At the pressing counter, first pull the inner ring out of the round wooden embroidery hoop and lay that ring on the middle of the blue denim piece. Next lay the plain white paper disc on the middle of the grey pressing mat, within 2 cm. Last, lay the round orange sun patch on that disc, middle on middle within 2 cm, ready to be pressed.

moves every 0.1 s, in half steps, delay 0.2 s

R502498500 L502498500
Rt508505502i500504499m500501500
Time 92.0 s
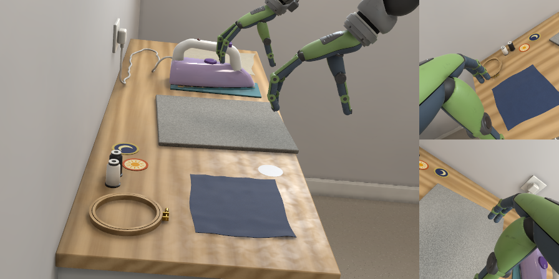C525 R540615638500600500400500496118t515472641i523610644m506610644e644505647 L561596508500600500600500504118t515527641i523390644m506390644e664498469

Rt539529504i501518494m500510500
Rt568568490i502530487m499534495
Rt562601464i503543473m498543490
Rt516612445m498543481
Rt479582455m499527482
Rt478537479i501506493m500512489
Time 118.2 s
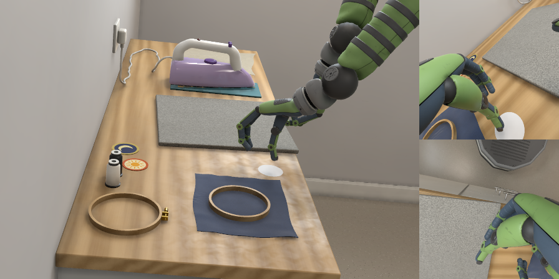C525 R562636599419555521551584479014t516518647i515560644m506535580e626514644 L549649565484599505594517470050t515492646i523427644m506426644e641526557

R512502503508492500500
R508498502504496500500
R504498500
hold
hold
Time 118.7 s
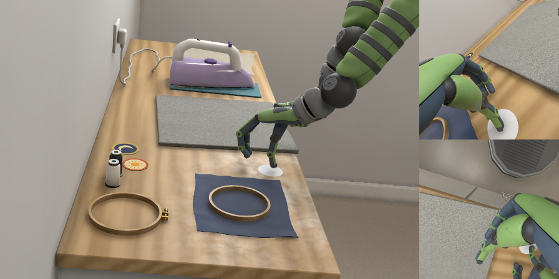C525 R564636601417553519552585488015t516519647i515561644m506535580e627514644 L550652566484599505594517470050t515492646i523427644m506426644e640528558

hold
hold
L502500496
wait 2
Rm500499501
L502498498
Rt499502499
hold
L498500498
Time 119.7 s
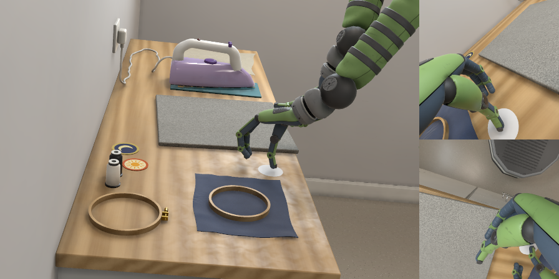C525 R564636601417553519552585488014t516519647i515561644m506535580e627514644 L549652565484599505594517470050t515492646i523427644m506426644e640528558

L494506498
Rm500499501 L492512498
L496512500
L510508500
L528502501e519504517
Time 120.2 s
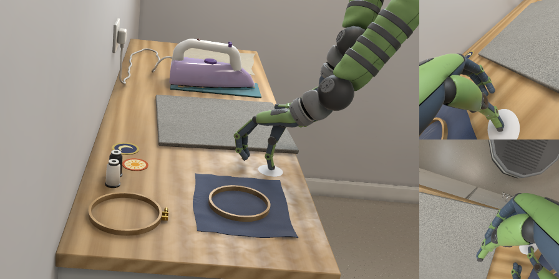C525 R564636601417553519552585488011t517522647i515561644m506535581e627514644 L548654565484599505594517470050t515492646i523427644m506426644e638529558

L548502500t500501500e535500524
Rm500499501 L564502501e547498530
L570502499e549496528
L566502499e547496526
L556502499t500502500
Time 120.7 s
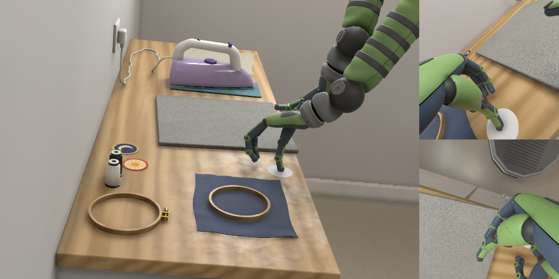C525 R564636601417553519552585488011t517523647i515561644m506535581e627514644 L557654566484599505594517469049t515491646i523427644m506426644e646528563

L544502500t500503500
L532502499
Rt499497499 Lt501503499
Lt501503499
hold
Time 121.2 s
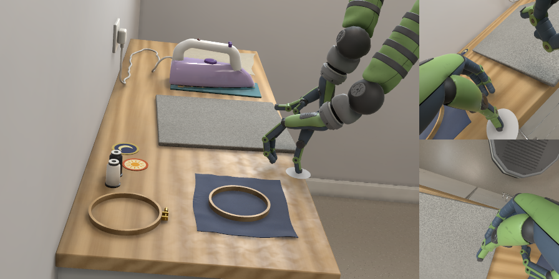C525 R564636601417553519552585488011t517523647i515561644m506534581e626514644 L566654566484599505594517470050t514491646i523427644m506426644e652527565

hold
Rt499496498i500502500 L504496498
L502490498
L500470498
R504498496t499495498 L492452498t500501500
R511500485500498502500m500499501 L464446494t499500500
R521502469502498506500 L429454489500498502500t500499500
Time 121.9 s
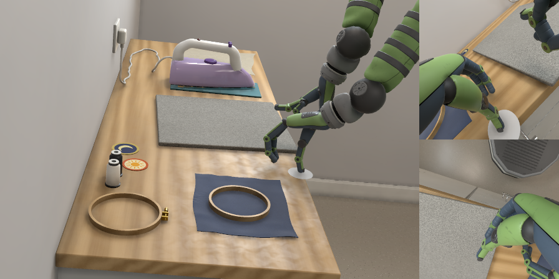C525 R564636601417553519552585488011t517523647i515563644m506534581e627514644 L566652566484599505594517469051t515493646i523427644m506426644e653524562

R532504448502496508500m500500501 L399470485t500499500e432498457
R539506434502494510500 L385484481502500504500
R547506424503494512500 L379492482
R550508420503494512500e458520448 L379496482502500506500
R550506418503494512500 L377494482502500506500
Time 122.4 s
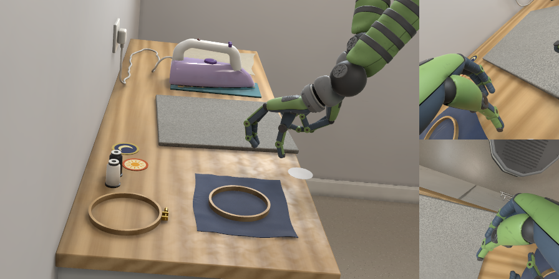C525 R569637592414549517548587491011t517524647i515563644m506535582e622515637 L547644564483598505594518470050t515492646i523427644m506426644e640523552

R550508420503494512500 L379496482502500506500
R550510420503494512500 L377494482502500506500
R550516422503494514500 L379496482e415542442
R543532432503496518500 L379496484502500506500
R535552444503496522500 L379496484
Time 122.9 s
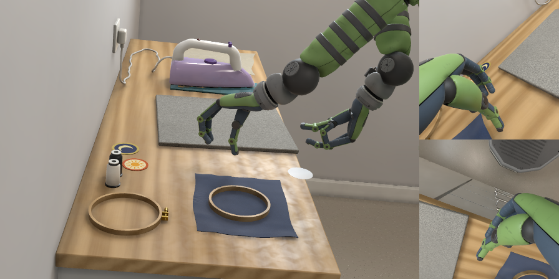C525 R579639574410540514540592494011t517524647i515564644m506535582e612520621 L520644560480598506593521470050t515492646i523427644m506426644e620530539

R528566461503498524500 L379496484502500506500
R521570473503500526500 L379494482
R511564481501500524500 L387500485502500506500
R501556486501500520500 L397506487
R488538493 L411518490
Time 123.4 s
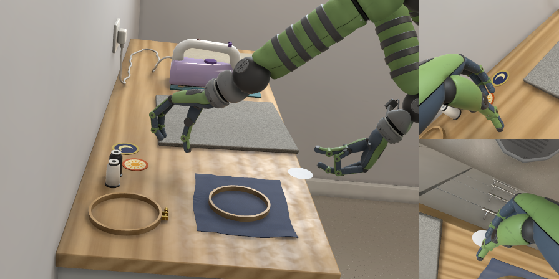C525 R585650564404524513524597497011t517524647i515564644m506535582e599538596 L492644557477597507592524470050t515492646i523427644m506426644e602543519

R478522499e486530497 L424524492
R474510501e491512516 L438528495
R478504505 L452528498
L464524500
L474518497
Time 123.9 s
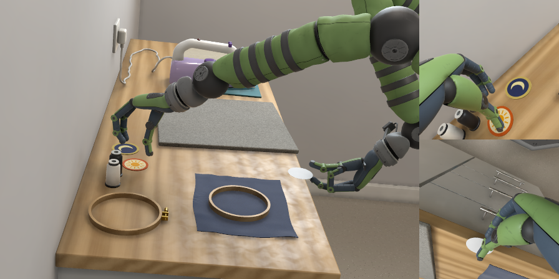C525 R582657563402517514517599498011t517524647i515564644m506535582e596545593 L474648555476597508592525470050t515492646i523427644m506426644e590565506

R500498500 L486510499
hold
hold
hold
hold
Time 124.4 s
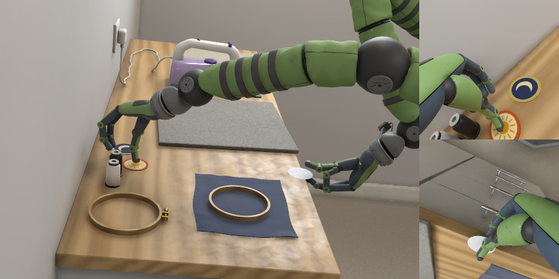C525 R580657563402517513517598498011t517524647i515564644m506535582e596544594 L469652555476597508592525470050t515492646i523427644m506426644e588572505

hold
L504498502
R502500502 L504498504
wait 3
Rt499502498i500497500 L504498500
Rt499505498i500495500
Rt499505498
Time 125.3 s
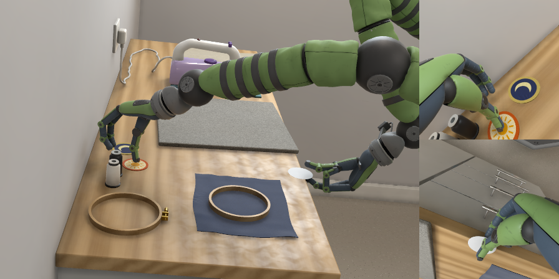C525 R580657563402517513517598498010t517524647i515563644m506535582e596544594 L469652555476597508592526470050t515492646i523427644m506426644e588572506

R502498500t499505498i500495500
Rt498505498i499495500m500499500
Ri499495500
Rt498502499i500495500
Rt498501499i500494500
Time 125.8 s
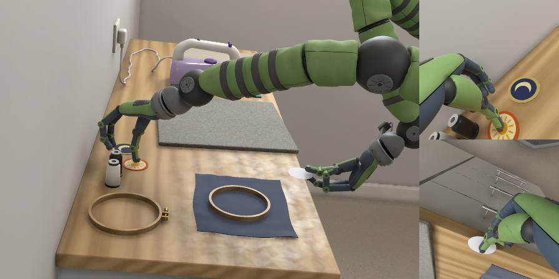C525 R580657563402517513517598498000t517539645i515556644m506534582e596544594 L469652555476597508592526470050t515492646i523427644m506426644e588572506

Rt499501499i500493499m500500499
Ri500497499
Rt499505499i501493497m500500498
Rt500509499i502489496m501500496
Rt500511499i502486495
Rm500500496 L502502500
Rm500500496 L500508498
L500510498
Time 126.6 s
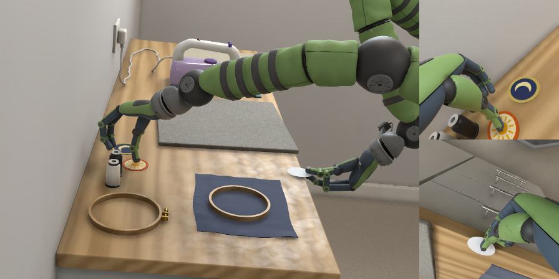C525 R580657563402517513517598498000t517540645i515554645m507534580e596544594 L469652555476597508592526470050t515492646i523427644m506426644e588572506

R502496500m500500496 L504510500
R500480502500502496500m500500496 L518504507
R498462504500504490500m500500496 L535504516
R490436508497510482500m500500496 L559504527
R485418515497512476500m500500496 L578504532
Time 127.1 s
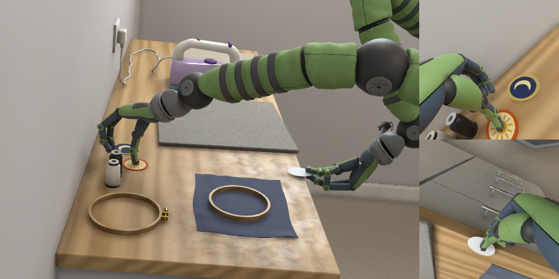C525 R580655563403519514519598497000t517540645i515554645m506534578e597541596 L470653555476597508592526470049t515491646i523427644m506426644e589570507

R471416531495510476500 L592504532
R458430550495508478500m500500496 L595504526t501503500
R443450569495506480500e550446618 L599504519
R430468583495504482500m501500496e541466614 L607504513
R420484596495500482500m501500496 L614502507t501505499
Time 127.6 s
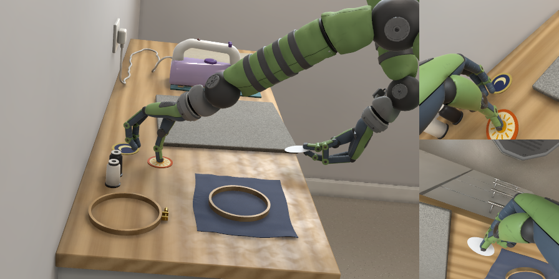C525 R575641570408535520534594493000t517540645i515554645m506534576e609523618 L487653562476597508592526470048t514490646i523427644m506426644e601551530

R417492602497500482500 L620502502
R415494602497500482500m500500496 L622502500t501505499
R417494600497500482500 L624502500
R417494600495500484500m500500496 L624502500t501504499
R420494596495500484500 L624502502500498500500
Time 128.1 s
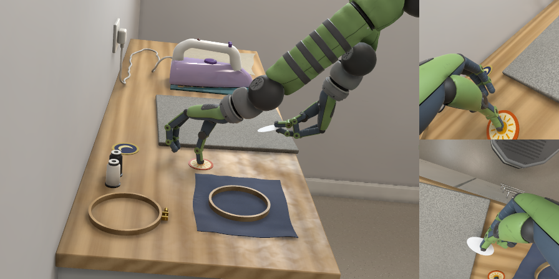C525 R557639591415548520547588490000t517540645i515554645m507533575e617519639 L512653564475597508592526470050t515492646i523427644m506426644e619541551

R426494589497498486500m500500496 L624502502e583480560
R432494581497498486500 L624504502e585482558
R439498575497498488500m501500496 L620504500e582486550
R445504567498500490500m501500496 L616502501e578486542
R455514558500500492500 L608502499e574488537
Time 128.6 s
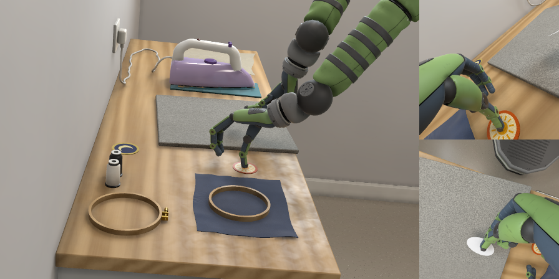C525 R540638612421559518557581487000t517540645i515554645m506533573e619522651 L538653565475597508592526471050t515492646i523427644m506426644e638535563

R464524550m500500496 L598502501t500504499
R476530541500500498500 L584502500
R485532531 L572502499
R491528520 L560502499t499504499
R495524514m501501497 L548502500
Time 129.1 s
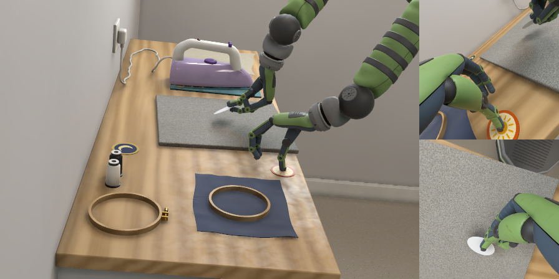C525 R531643624424563517561578486000t516540645i515554645m506532571e616528656 L559653566475597508592526471051t515492646i523427644m506426644e652532569

R496516510 L534502498
hold
Rm500501497 L510502498
hold
Lt500503500
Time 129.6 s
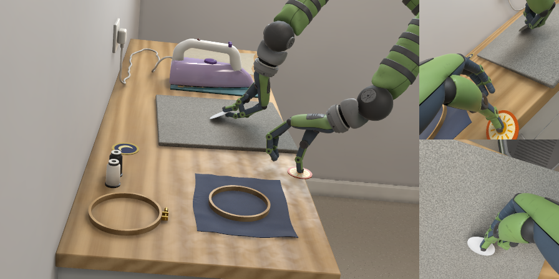C525 R530648627424563517561578486000t517540645i515554645m507533571e615531657 L566653566475597508592526471051t514492646i523427644m506426644e657531570

hold
Lt501502500
hold
R502498496
hold
Lt501501499
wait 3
L502498498
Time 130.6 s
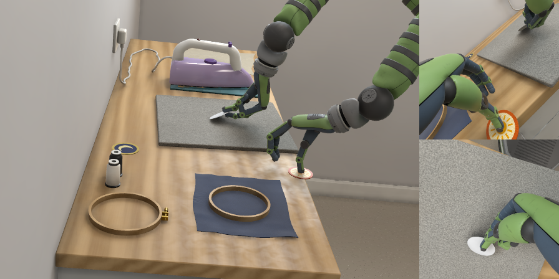C525 R530648626424563517561578486000t516540645i515554645m506533570e615531656 L567653566476597508592525471050t515492646i523427644m506426644e657531570

R504498498t499506499i501490495m500501500 L502490498
R510496496t499496501i501496498m500501505 L498470492e509482488
R520494495t498488501i500500498m500500505 L491450484t500501500
R530492495t498486501i500501499 L476430465t499500500
R538490494t498488501m501500503 L463424446
R542484492t499493500m501500503e522480505 L448430420
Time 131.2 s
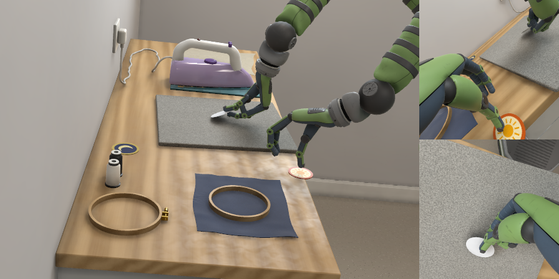C525 R532647626424563517561578486000t516533646i515554643m506532574e616529656 L565646564476597508592526471051t515492646i523427644m506426644e658525566

R542474492t499496500m500500503 L440442407
R538462494 L435450397e437458403
R530454495t498498500 L435454395e441464401
R522456495 L437456397e447470402
R514464497 L442458405
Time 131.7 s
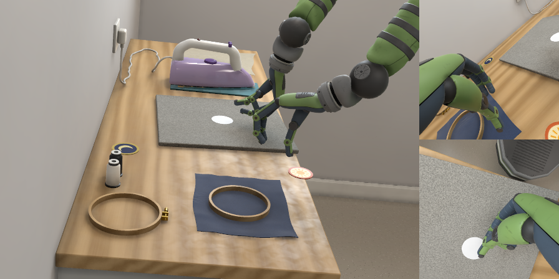C525 R540641625424563517561578486000t517528646i515555644m506530576e623523657 L552633545476597508592526471051t515492646i523427644m506426644e646513545

R510478498 L450466418
L461472436
R504496498 L478484461
L491490482
hold
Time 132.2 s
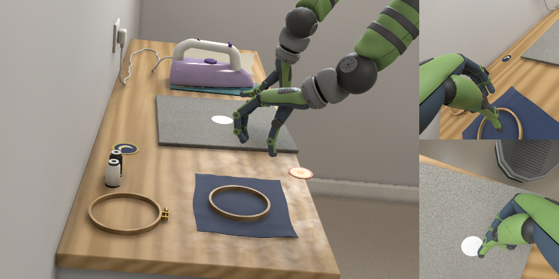C525 R542637625424563517561578486000t516528646i515555644m506530576e626520657 L541627528476597508592526471051t515492646i523427644m506426644e639509527

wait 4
L502500498
hold
L502500496
hold
hold
hold
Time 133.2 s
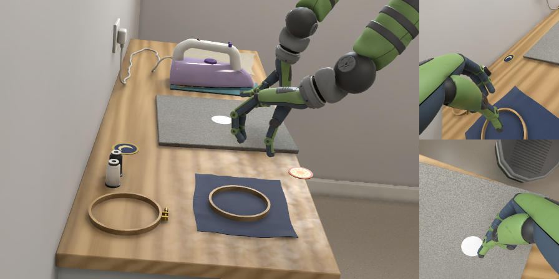C525 R542637625424563517561578486000t516528646i515555644m506530576e626520657 L541626527476597508592526471051t515492646i523427644m506426644e639509526

R515498481500498502500t498496500i500502500
R528500463502498506500t498490500i500508500
R547500438502498510500
R558502419503496512500
R568502407503496512500
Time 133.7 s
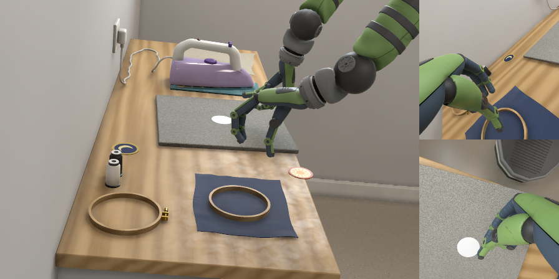C525 R546637620422560517559580488008t516523647i515562644m506530576e626518654 L541626527476597508592526471051t515492646i523427644m506426644e639509526

R574504403503496514500
R575506400503496514500t499497500m501501502
R575506400501496514500e472502451
R575506400501496514500t499497499m500502502
R575504400503496514500m500502502
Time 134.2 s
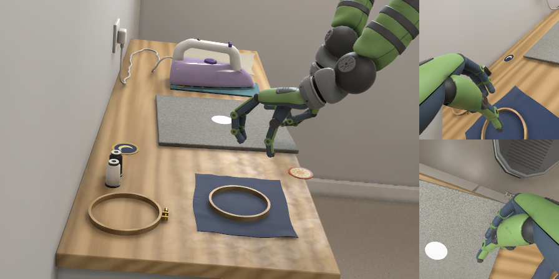C525 R561638598416552515551586491011t516521647i515563644m507530577e624515643 L541626527476597508592526471051t515492646i523427644m506426644e639509526

R575504400503496514500m500502502
R573504400503496514500m500502503
R572508405503496514500t499496499
R566512411503496514500
R557532425503498518500m500502503
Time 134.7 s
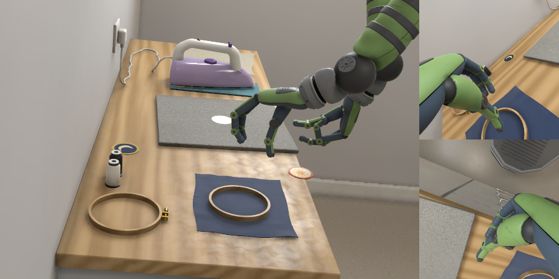C525 R576639577410542514542591494010t517522647i515563644m506531579e614519626 L541626527476597508592526471051t515492646i523427644m506426644e639509526

R545550442503498522500e435572387
R532566460503498526500t499496498m500502503
R521568473503500526500
R511564481501500524500
R501554486501500520500
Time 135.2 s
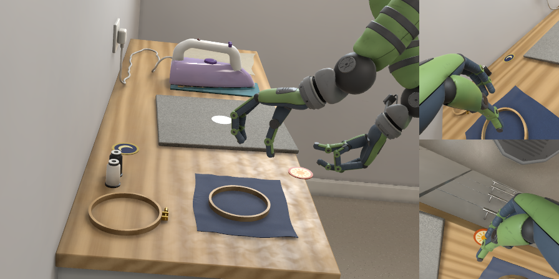C525 R585649564404526513526596497010t517524647i515563644m506533581e601534602 L541627527476597508592526471051t515492646i523427644m506426644e639509526

R488540495
R478524499
R474510501
R478504503
hold
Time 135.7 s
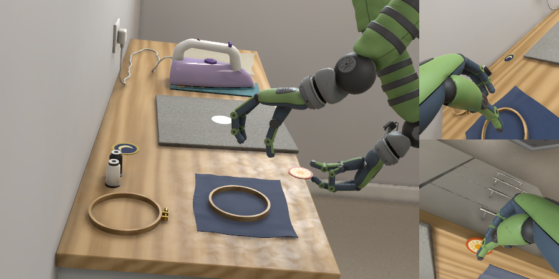C525 R582657563403518514517598497009t517524647i515563644m506533582e596544593 L541626527475597508592526471051t515492646i523427644m506426644e639509526

hold
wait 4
R502498502
hold
hold
R500500502
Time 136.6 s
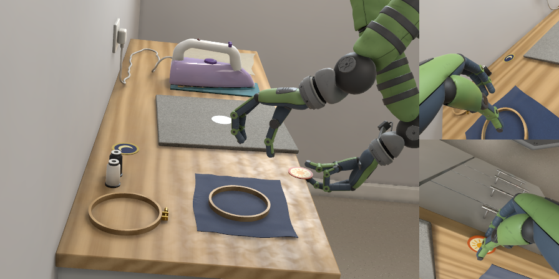C525 R580657563403518513518598498009t517524647i515563644m506533582e596544594 L541627527475597508592526471051t515492646i523427644m506426644e639509526

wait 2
R502498500t499503498i500498500
Rt499505497i500495500
Rt499505497
Rt498505497i500495500
Rt498501498i500495500
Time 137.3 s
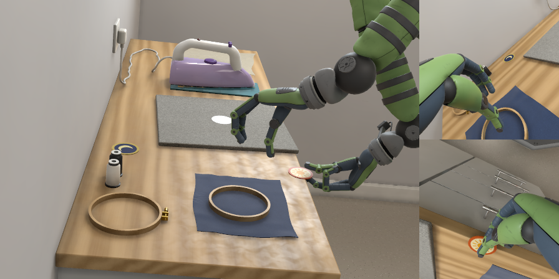C525 R580657563403518513518598498000t518534646i515560644m506534582e596544594 L541627527475597508592526471051t515492646i523427644m506426644e639509526

Rt498498498i500495500
Rt498500499i500494500
Ri500493499
Rt498501499i500496498m500500499
Rt499505499i501492497m500500498
R502496500t499509498i501489495m500500496
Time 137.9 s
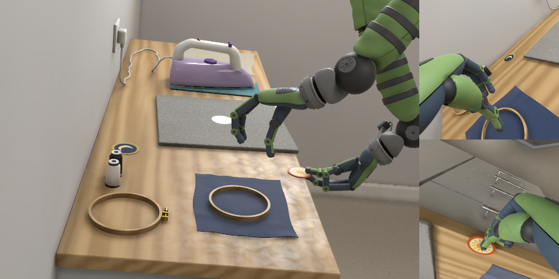C525 R580657563403518513518598498000t516542645i515557645m506534582e596544594 L541627527475597508592526471051t515492646i523427644m506426644e639509526

R500482502500502496500t500510498i502487495
R498462504500504490500t499510499m500500496
R490434508497510482500m500500496e535426570
R483414517495512476500i501487495m500500496e553406598
R464412540495512474500m500500496e562404621
R447424565495508476500m501500496e566418631
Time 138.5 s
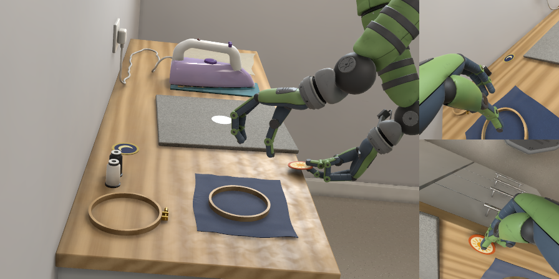C525 R579648565405527518527596495000t517543645i515557645m506534578e602533604 L541626527475597508592526471051t515492646i523427644m506426644e639509526

R430450587495504478500
R420474598495502480500m500500496
R417488602495500482500m500500496
R417494604497500484500
R417494604497500484500m500500496 L502498500
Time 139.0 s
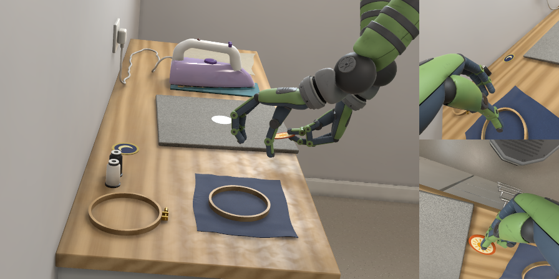C525 R564639583412544520543590490000t516543645i515557645m506534576e614520631 L541627527475597508592526471051t515492646i523427644m506426644e639509526

R419494602497500484500
R420494598497500484500m500500496
R424494594495500484500m501500496e509518560
R430494587497500486500
R436496581497500486500m501500496
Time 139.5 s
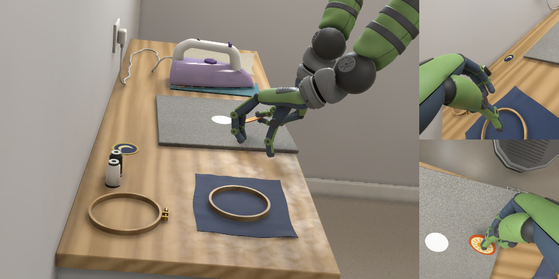C525 R546638605419555519554584488000t516543645i515557645m506533574e620520646 L541626527475597508592526471051t515492646i523427644m506426644e639509526

R443502571497498488500
R451510562498500490500
R462520554m500500496
R472528543500500498500
R482530535
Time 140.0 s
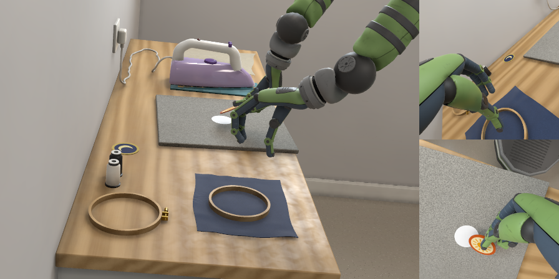C525 R534640621424562517561578486000t516543645i515557645m507533573e618526655 L541626527475597508592526471051t515492646i523427644m506426644e639509526

R489530525m500500496
R493526518
R497520512
R500512506m501501497
hold
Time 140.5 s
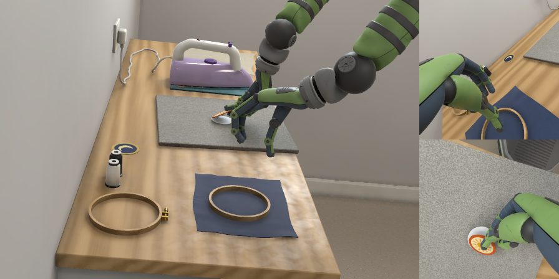C525 R530647627424563517561578486000t516543645i515557645m506532571e616530657 L541626527475597508592526471051t515492646i523427644m506426644e639509526

hold
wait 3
R500496498
hold
hold
hold
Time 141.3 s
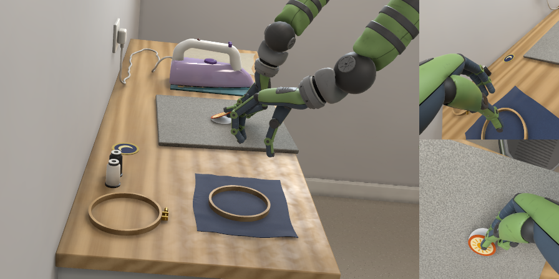C525 R530648627424562517561578486000t516543645i515557645m507533570e615530657 L541626527476597508592526471051t515492646i523427644m506426644e639509526

hold
Rt499504500i501490497m500501500
Rt499492501i501495498m500500503
Rt499485501i501498499m500502507
Rt499485501i501500499m500501506
Rt498487501i500501500m500501506
Rt498494500m500502505
Rm500502504
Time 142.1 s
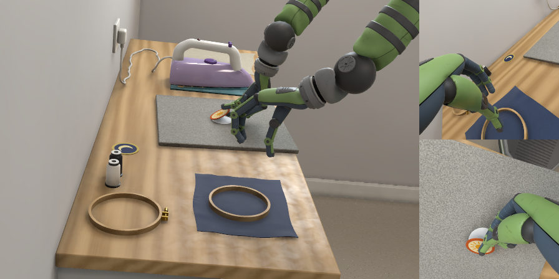C525 R530648627424562517561578486000t517529646i516555644m506532577e615530657 L541626527476597508592526471051t515492646i523427644m506426644e639509526

R504498498m500501502
R510496496m500501502
R520496495
R530492495
R538490494
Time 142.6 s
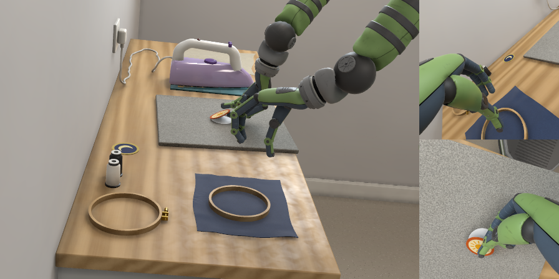C525 R531647627424562517561578486000t516529646i515555644m506532578e616530657 L541627527476597508592526471051t515492646i523427644m506426644e639509526

R542482494
R544474494
R538462492
R530456495
R518466495
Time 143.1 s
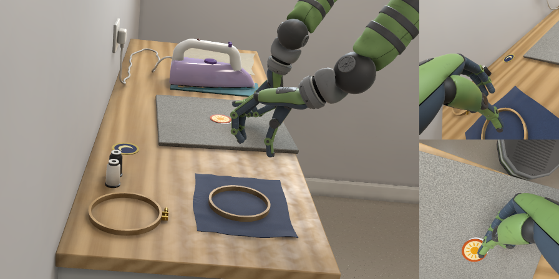C525 R540643626424562517561578486000t516529646i515555644m506532578e622524657 L541626527476597508592526471051t515492646i523427644m506426644e639509526

hold
hold
hold
hold
R506476498t499496500i500502500
R510454498t499490500i500508500
